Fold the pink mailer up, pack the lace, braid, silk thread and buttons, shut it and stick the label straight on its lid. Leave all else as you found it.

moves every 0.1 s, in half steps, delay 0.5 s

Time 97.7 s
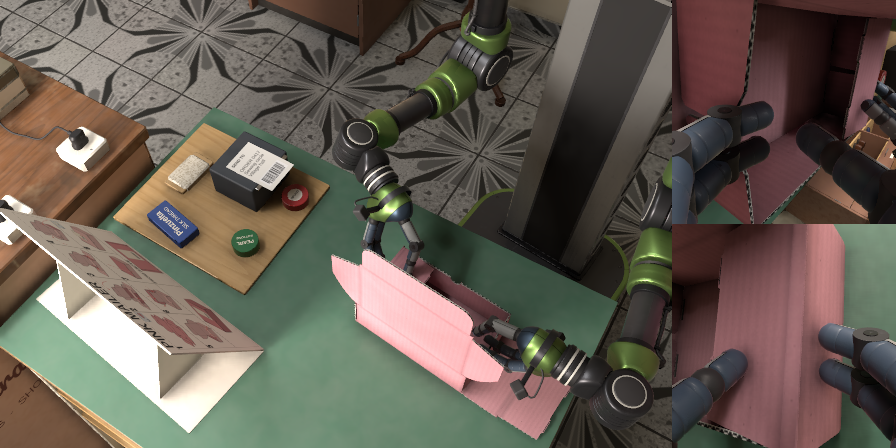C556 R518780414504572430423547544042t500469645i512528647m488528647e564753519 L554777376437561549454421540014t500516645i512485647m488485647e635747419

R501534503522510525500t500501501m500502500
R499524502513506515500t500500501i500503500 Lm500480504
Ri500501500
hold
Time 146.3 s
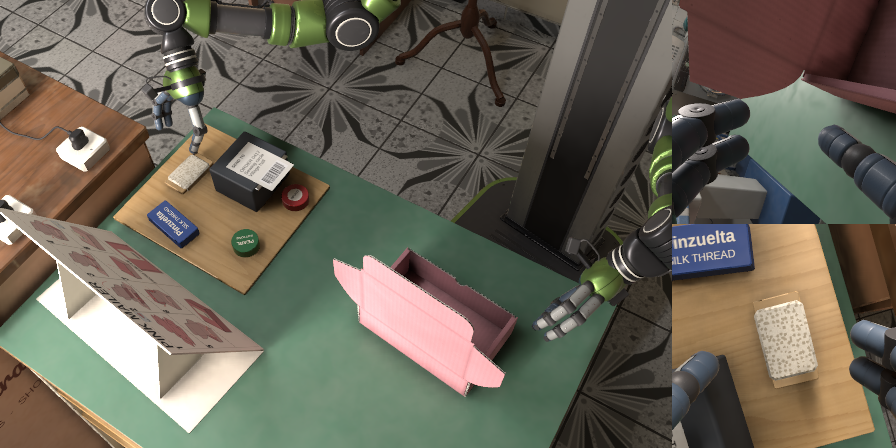C556 R413763482474593474429499570077t500452646i512546647m488546646e500725522 L575760375421537451507584554040t500529645i512472647m488472647e652752468

hold
hold
R502502501
R503522499
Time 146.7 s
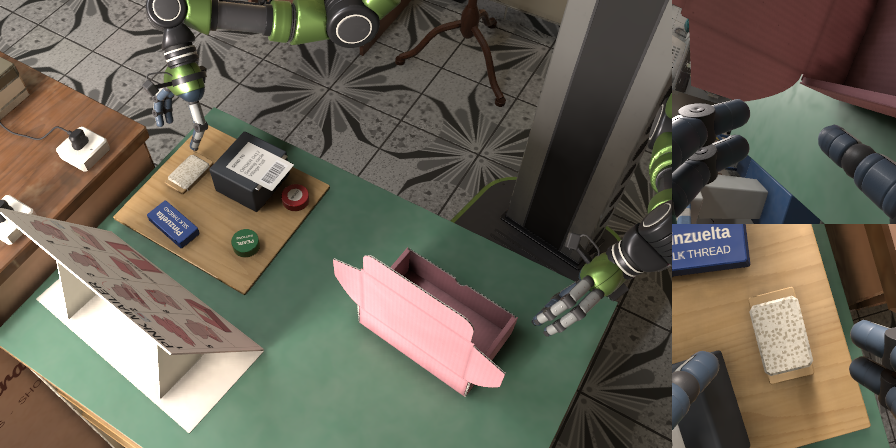C556 R413763483474593474429500570077t500452646i512546647m488546646e500725523 L575760376421537451507584554040t500529645i512472647m488472647e652752468

R503546497
R504566495
R504570495
R503552497499500502500
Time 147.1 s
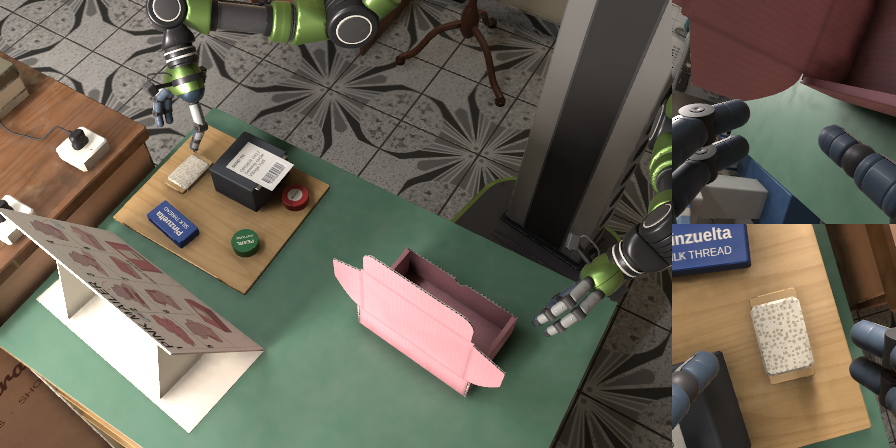C556 R413763483474593474429500570077t500452646i512546647m488546646e500725523 L575759376421537451507584554040t500529645i512472647m488472647e652752468

hold
hold
hold
hold
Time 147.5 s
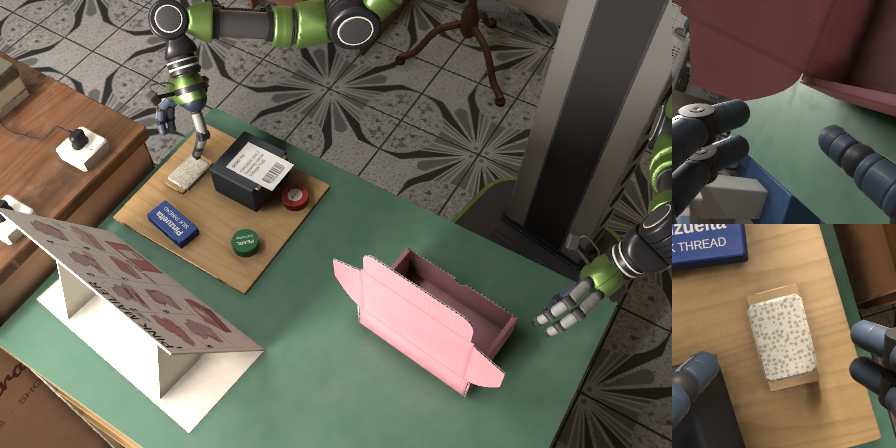C556 R413770483474593474429500570077t500452646i512546647m488546646e500726523 L575760376421537451507584554040t500529645i512472647m488472647e652752468

R503520497
R503544493
R504560491
R504560491
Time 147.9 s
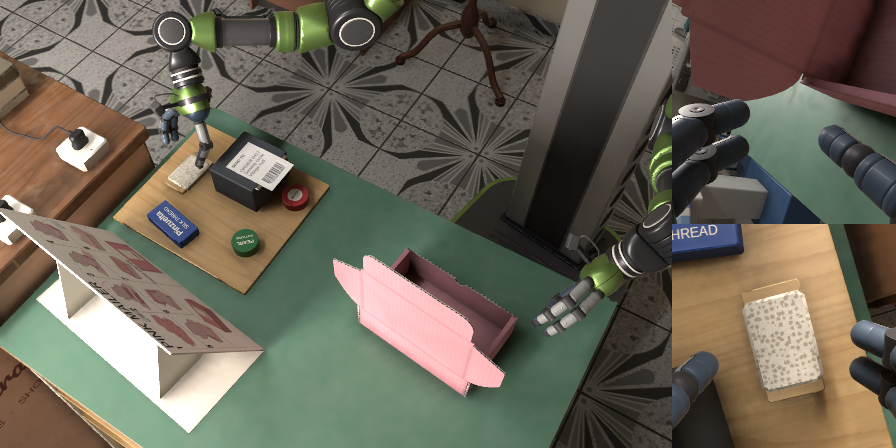C556 R414775483473593473429500570077t500452646i512546647m488546646e501726523 L575759376421537451507584554040t500529645i512472647m488472647e652752468

R502554495
R503546497
R505534498
hold
hold
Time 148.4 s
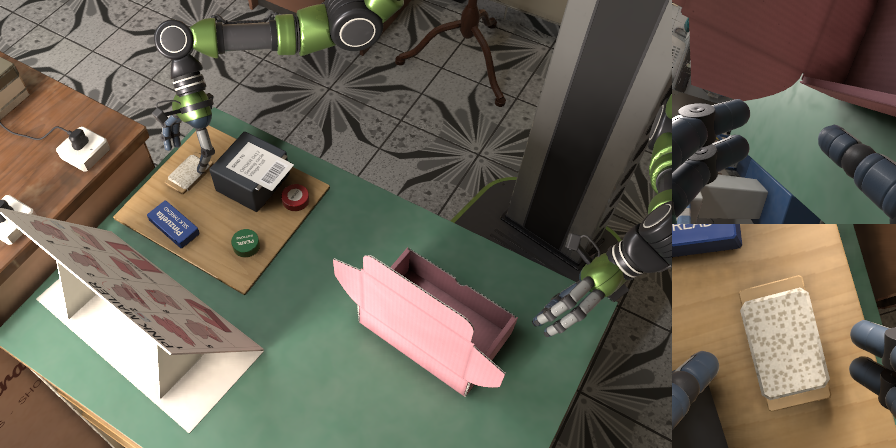C556 R414781482474593473429500570077t500452646i512546647m488546646e501726522 L575759376421537451507584554040t500529645i512472647m488472647e652752468

R508506497t500500499
hold
Rt500499499
Rt500505500i500495500m500495500
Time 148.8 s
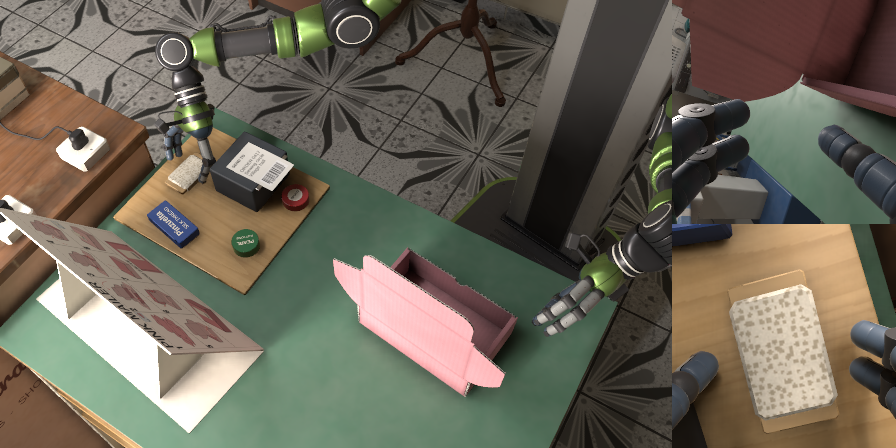C556 R413788482474593472429501570077t500452646i512546647m488546646e499725522 L575759376421537451507584554040t500529645i512472647m488472647e652752468

Rt500505500
Rt500505500i500495500m500495500
Rt500505500i500495500m500495500
Rt500505500i500495500m500495500
Rt500505500i500495500m500495500
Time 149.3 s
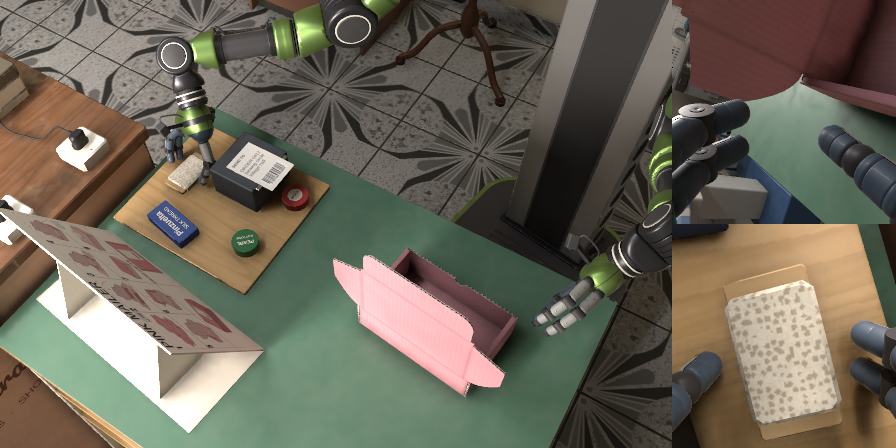C556 R413789482475593472429501570075t500455645i512546647m488546646e499725522 L575759376421537451507584554040t500529645i512472647m488472647e652752468

Rt500505500i500495500m500495500
Rt500505500i500495500
Rt500505500i500495500
Rt500501500i500499500m500499500
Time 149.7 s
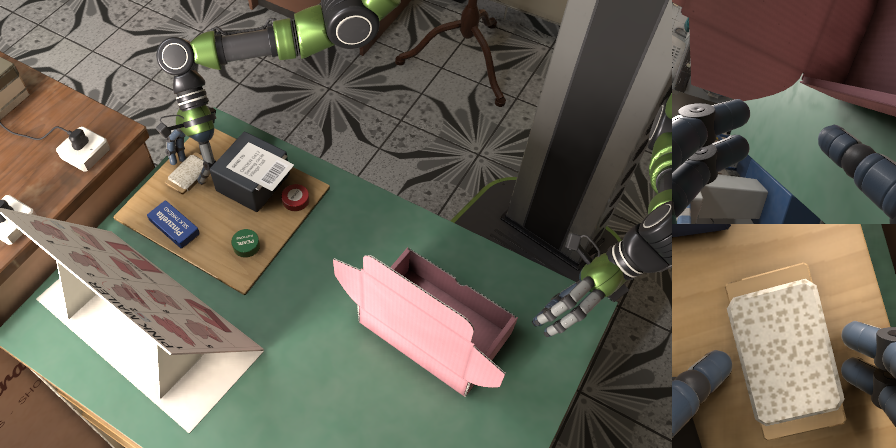C556 R413789481474593472429501570063t500461645i512541647m488541646e500725522 L575759376421537451507584554040t500529645i512472647m488472647e652752468

Rt500505499i500496499m500495500
Rt500511497i500492498m500491499
Rt500514497i500489498m500489499
Rt500512497m500488499
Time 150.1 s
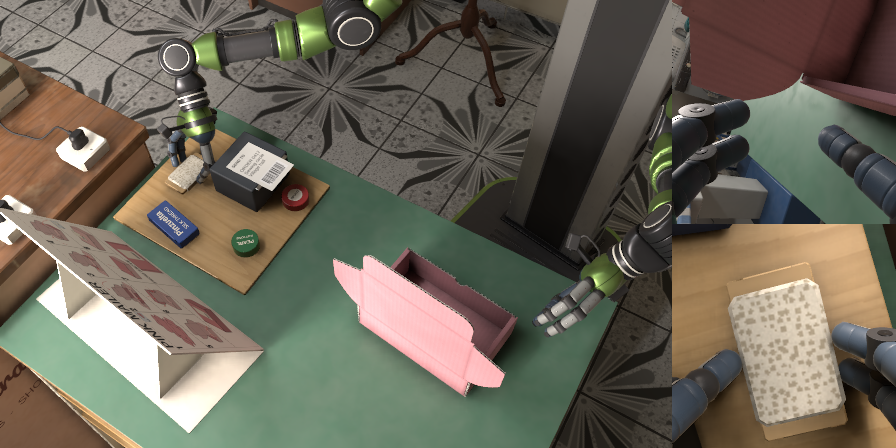C556 R414790481473593473429500570054t500467646i512535647m488539646e500726522 L575759376421537451507584554040t500529645i512472647m488472647e652752468

Rt500512497i500488498
hold
hold
hold
R503474499
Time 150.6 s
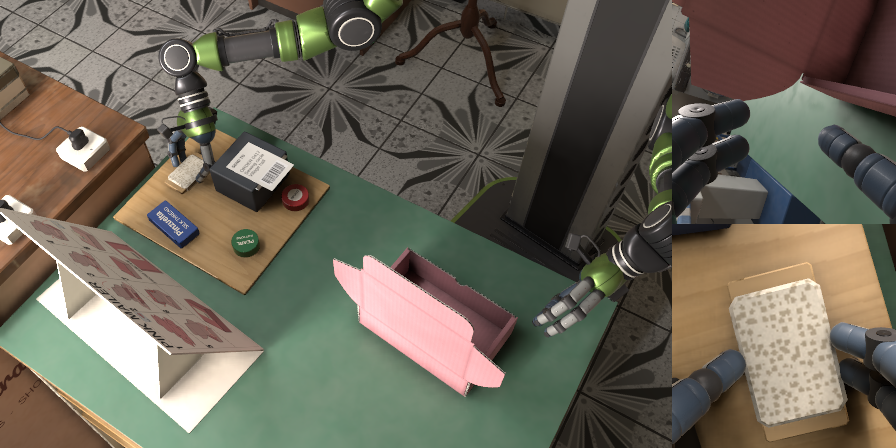C556 R414790481473593474429499570051t500469645i512535646m488539646e501726522 L575759376421537451507584554040t500529645i512472647m488472647e652752468

R503432499
R510392493
R524372485t500512498i500493499m500486498
R550388468
R579422446500498500500
R602458430
R615482420502498501500
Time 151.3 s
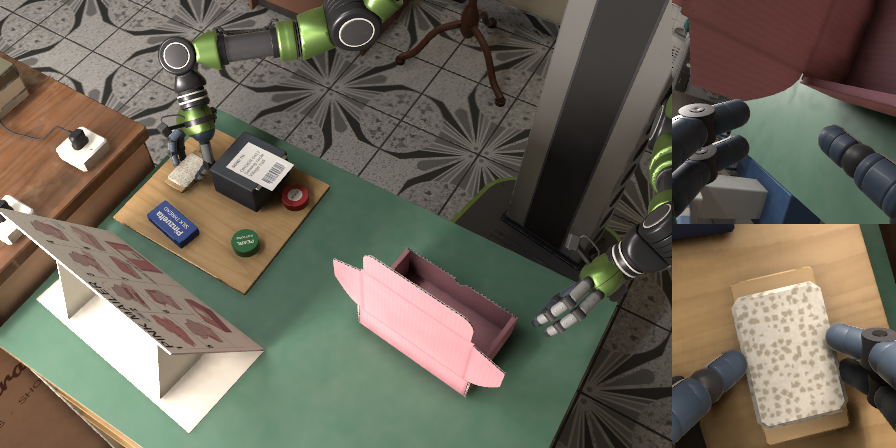C556 R414787481473593474429500570048t500470645i512531646m488539647e501726522 L575760376421537451507584554040t500529645i512472647m488472647e652752468

R621492416502498501500
R621496416
R621498416500496500500
R621500416499496502500
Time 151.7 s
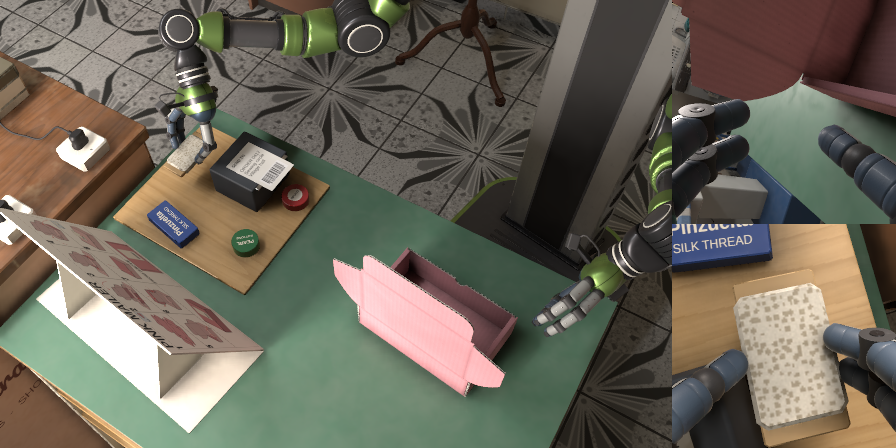C556 R419769477473593473429499570047t500470645i512531646m488539647e506730521 L575759376421537451507584554040t500529645i512472647m488472647e652752468

R621500416
R621500416502496501500
R621498416
R621498416502496501500
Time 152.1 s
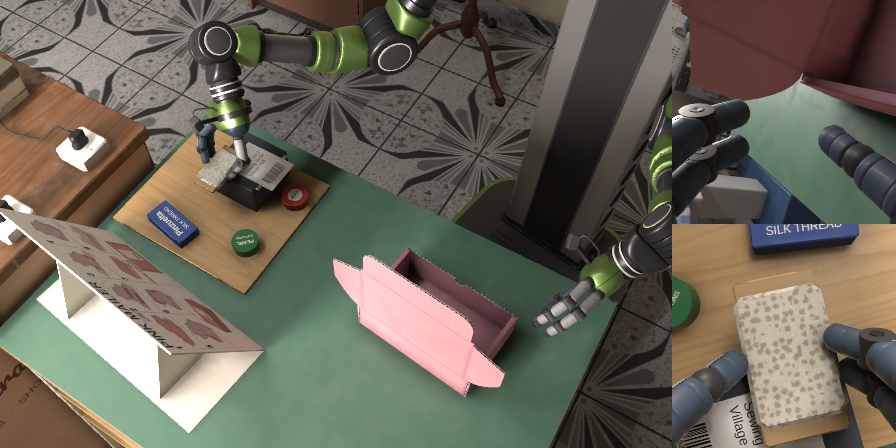C556 R438767464473593474428498570047t500470645i512531646m488539647e519739517 L575759376421537451507584554040t500529645i512472647m488472647e652752468

R621498416
R621498416
R621500416499498502500
R621500416499496502500
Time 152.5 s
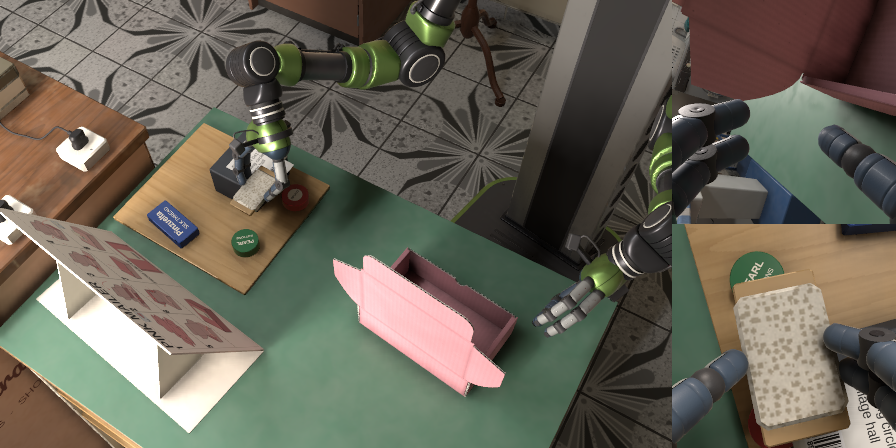C556 R457767450472592474427497568047t500470645i512531646m488539647e531744514 L575759376421537451507584554040t500529645i512472647m488472647e652752468

R621500416
R619498416500496500500
R620498418
R618498417502498501500
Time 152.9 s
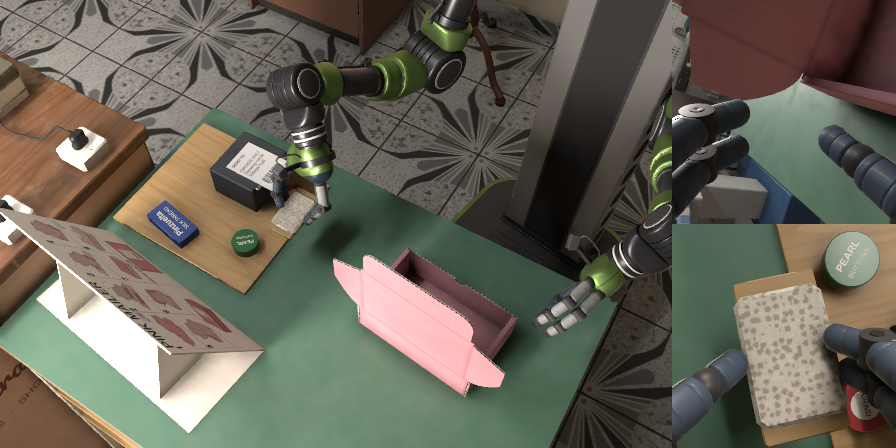C556 R476767437472593475426496567047t500470645i512531646m488539647e541747512 L575760376421537451506584554040t500529645i512472647m488472647e652752468

R620498418
R621498416499496502500
R615508420499496502500
R605524427
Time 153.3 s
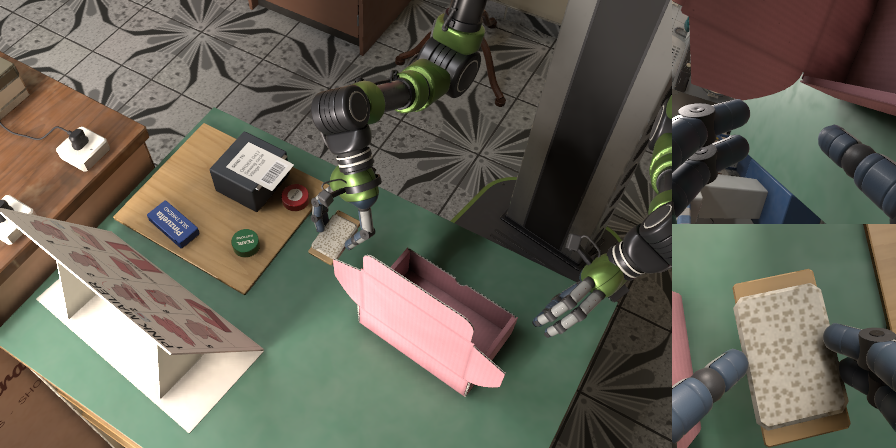C556 R495767423471592475425495566047t500470645i512531646m488539647e548749510 L576760376421537451506584554040t500529645i512472647m488472647e652752468

R582530445
R552524468500498500500
hold
hold
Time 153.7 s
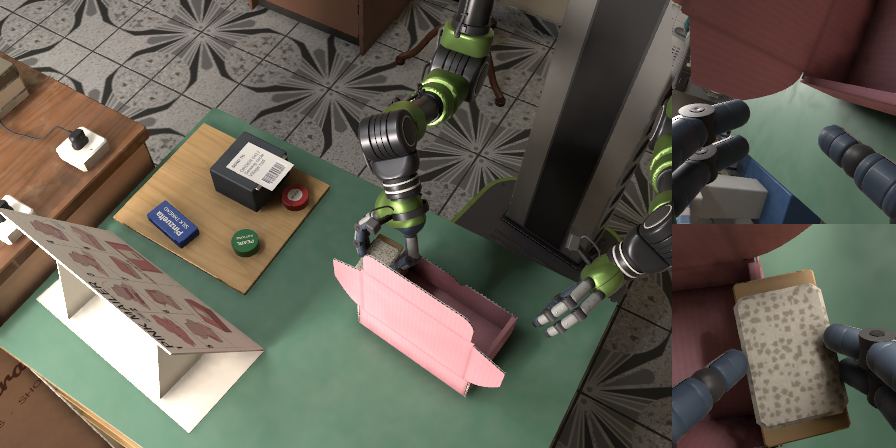C556 R514767409471593476425494565047t500470645i512531646m488539647e552748505 L576760376421537451506584554040t500529645i512472647m488472647e652752468

R502500501
hold
R500504500
R499532502
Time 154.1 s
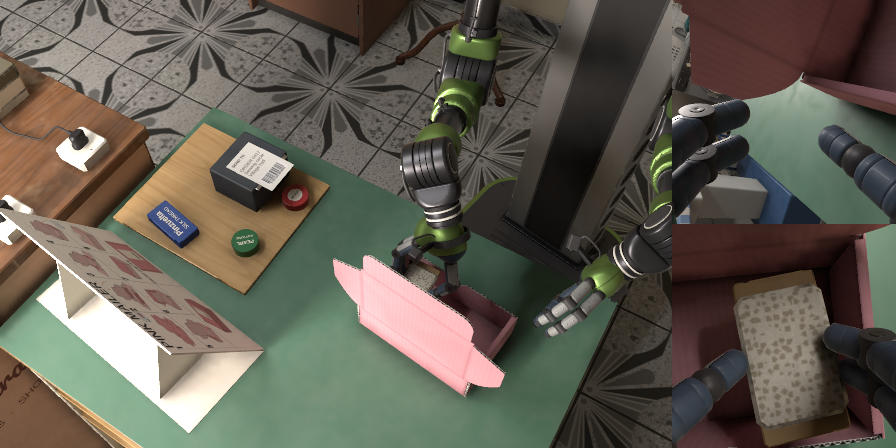C556 R528771399471592476424493564047t500470645i512531646m488539647e556747501 L576760376421537451506584554040t500529645i512472647m488472647e652752468

R501564503
R501586503
R501590503
R501576503
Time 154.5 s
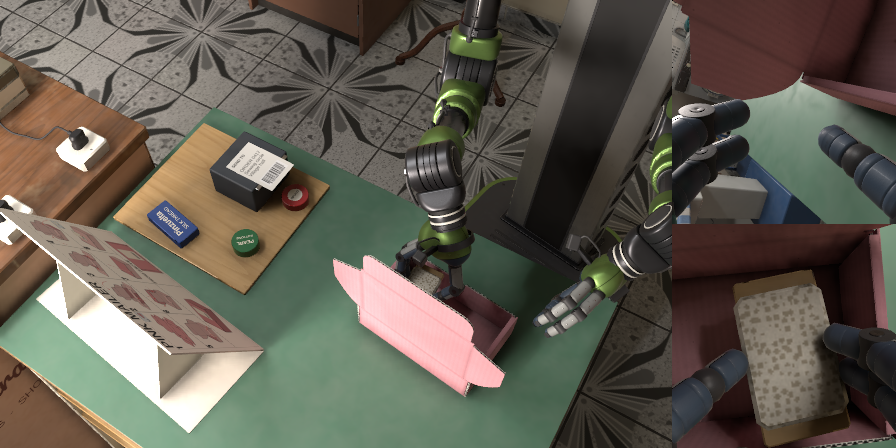C556 R529772399471592475423493564047t500470645i512531646m488539647e556747501 L576760376421537451506584554040t500529645i512472647m488472647e652752468

R501560503
R501536503
hold
hold
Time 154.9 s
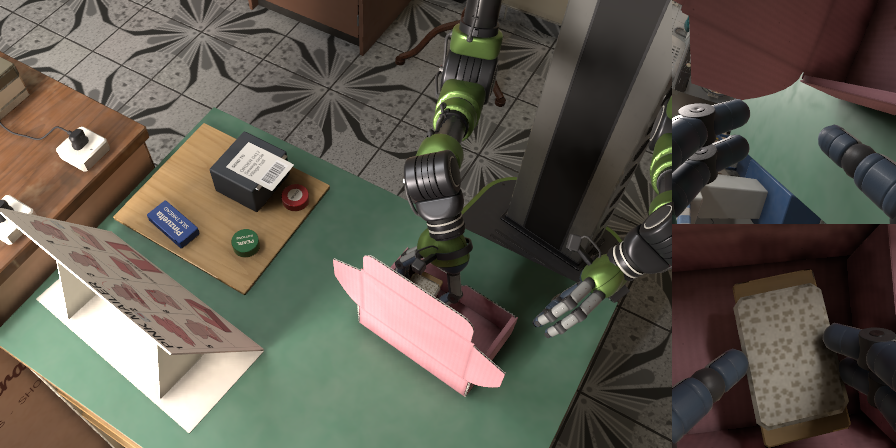C556 R529779399471593476423493564047t500470645i512531646m488539647e557748503 L576760376421537451506584554040t500529645i512472647m488472647e652752468

hold
hold
Rt500509498i500495500m500489498
Rt500503499i500498500m500496499
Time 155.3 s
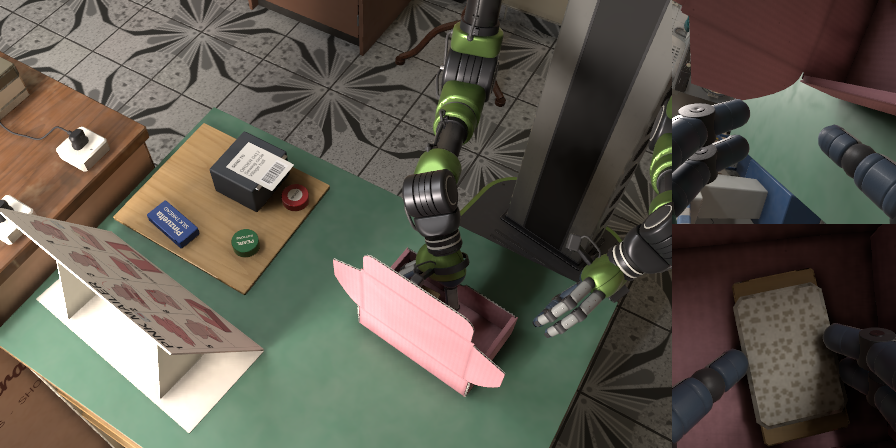C556 R529790398471592475423493564047t500470645i512531646m488539647e557749505 L576760376421537451506584554040t500529645i512472647m488472647e652752468

Rt500499500i500501500m500501500
Rt500498500i500502500m500502500
Rt500497500i500504500m500503500
Rt500496500i500505501m500504500
Rt500489500i500512501m500508500
Ri500513501m500506500
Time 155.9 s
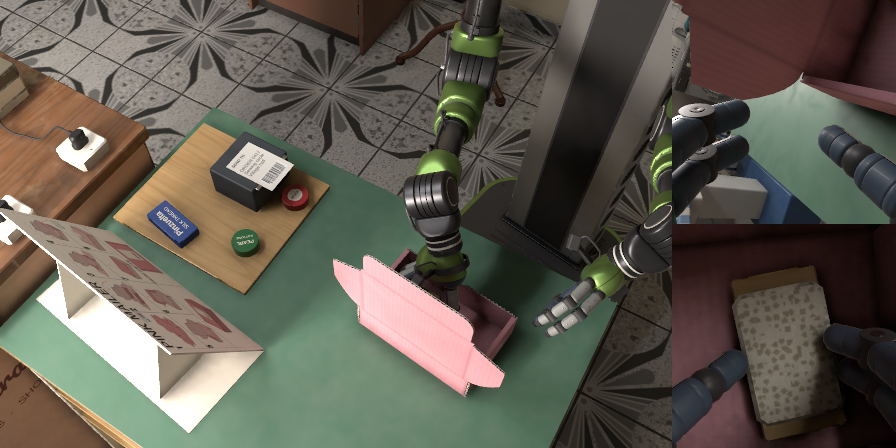C556 R529791399470592475423493564048t500470645i512531646m488539647e558749505 L576760376421537451506584554040t500529645i512472647m488472647e652752468

Ri500512501
Ri500504500m500499499
Ri500499500m500496500
Ri500497500m500495500
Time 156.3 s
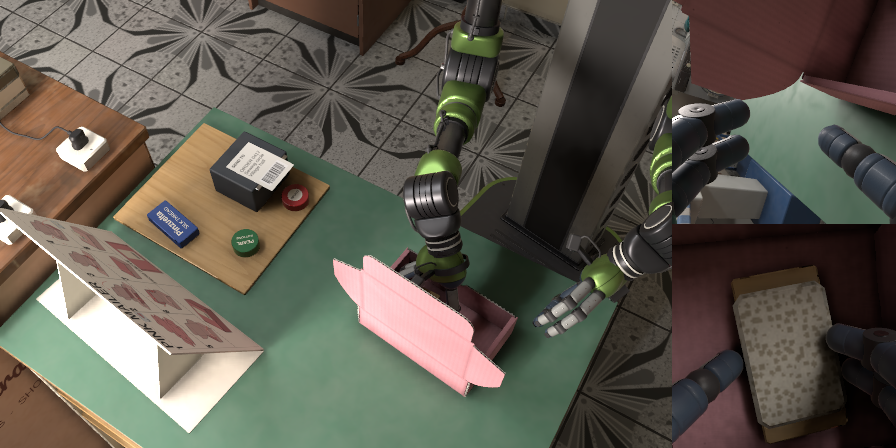C556 R529791398471592475423493564054t500466645i512533645m488542647e558749505 L576760376421537451506584554040t500529645i512472647m488472647e652752468

R501494503
R501478503i500498500
R499452502
R499416502500502500500
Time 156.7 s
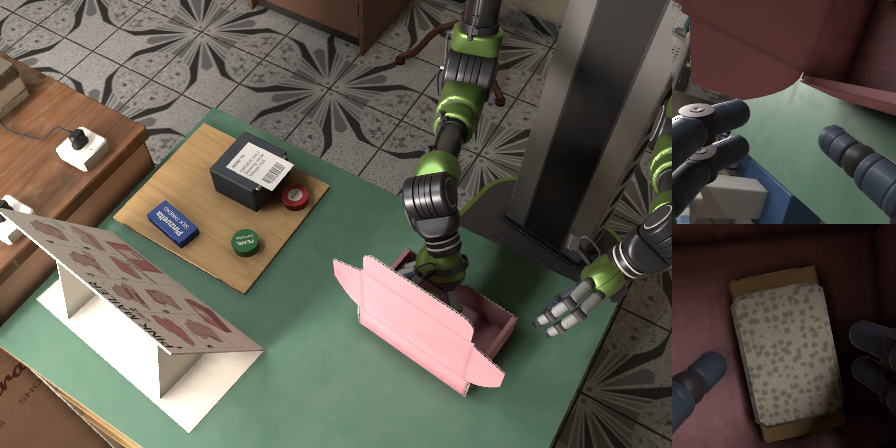C556 R529791399471592475423493564073t500457645i512546647m488547647e558749505 L576760376421537451506584554040t500529645i512472647m488472647e652752468

R498386505500504500500
R486382522499516502500
R470396541497530501500
R456430559497542501500
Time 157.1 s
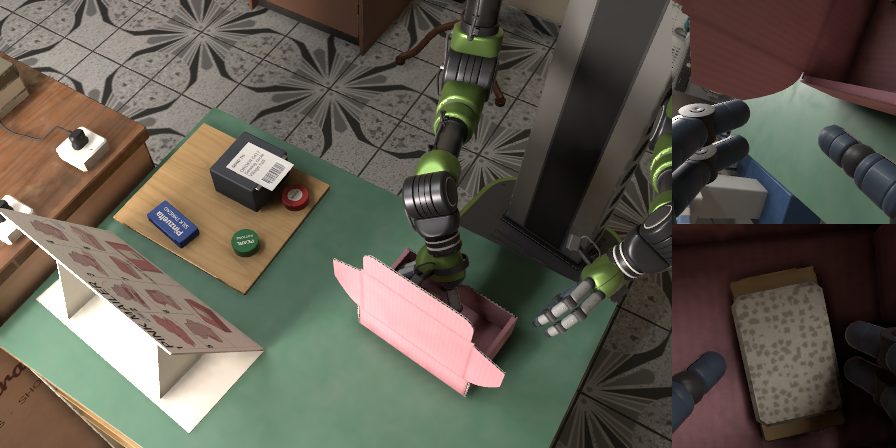C556 R529790399471592475423493564069t500457645i512543647m488543647e558749505 L576760376421537451506584554040t500529645i512472647m488472647e652752468

R449460569497548501500
R446484572498552504500
R446492572498554504500
R446496572498554504500
